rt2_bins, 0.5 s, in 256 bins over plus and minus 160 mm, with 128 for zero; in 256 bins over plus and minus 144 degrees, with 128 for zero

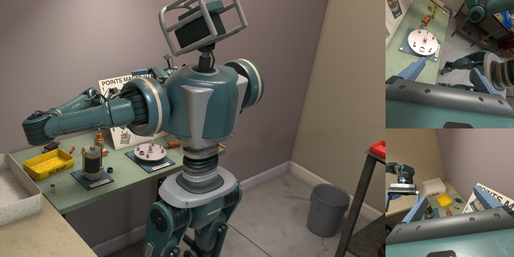R 527 -99 1145, 27 96 -7, 96 -27 6, 110. L 323 69 1048, -24 -72 -65, -94 0 34, 110. Base. Camera -1000 973 1891, 65 -61 -46, -64 -76 11

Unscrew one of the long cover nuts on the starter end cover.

0 128 128 128 128 128 128 0 158 171 105 156 113 94 0 128 128 128
